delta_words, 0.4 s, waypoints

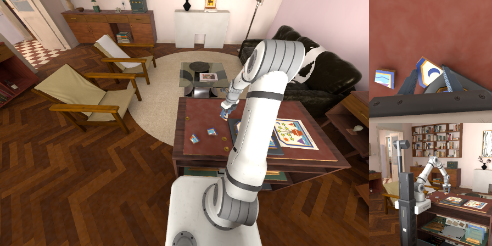R 283 625 574, 1 100 1, 84 -1 54, 54. Base. Head 3 52. Camera 1530, 0 78 62, 100 0 0

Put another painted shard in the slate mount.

R right 52 up 1 near 14 cw 35 close 4 B500500500
